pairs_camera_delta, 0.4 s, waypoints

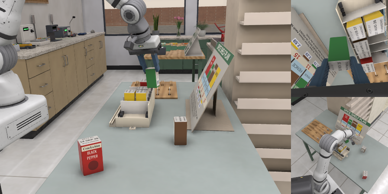R 21 -107 1024, 27 78 57, -90 -1 43, 39. Base. Camera 418, -2 -95 -30

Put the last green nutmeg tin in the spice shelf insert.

position x=-83 y=-19 z=+85 rotation rx=+0.1 ry=-14.0 rz=-6.9 grip=-10 | base forward=+0 left=+0 turn_left=+0.0
